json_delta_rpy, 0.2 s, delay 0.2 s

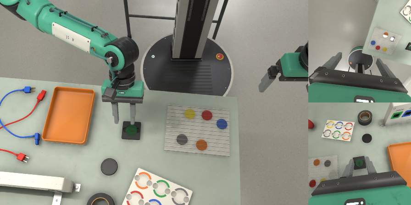R 568 -294 106, 55 -1 -83, -5 -100 -2, 36. L 537 122 259, 0 0 -100, 0 -100 0, 110. Camera 832 -211 858, -39 1 -92, 0 100 1

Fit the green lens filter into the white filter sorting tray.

{"right": {"position": {"x": 0.8, "y": 1.0, "z": -15.4}, "rotation": {"roll": -0.5, "pitch": -0.6, "yaw": -0.2}}, "left": {"position": {"x": 0.2, "y": 10.6, "z": 0.2}}}
